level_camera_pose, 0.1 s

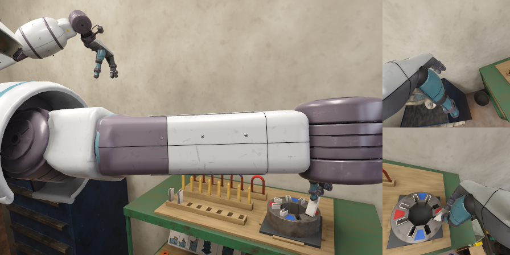R 425 422 822, -20 98 -3, 82 18 55, 1, tips 22 43 153, 24 73 155, 9 55 79. L -414 -11 1265, 0 100 0, -30 0 -95, 119, tips 21 14 152, 30 -130 154, 6 -130 154. Base. Camera 582, -1 20 98, 100 3 0
R606605456480598497582518555001t500500500i500500500m500500500 L397497566500600500470500405119t500500500i500500500m500500500 B500500500

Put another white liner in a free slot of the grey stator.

R607606455481598498582517555001t501508498i502492498m500499500
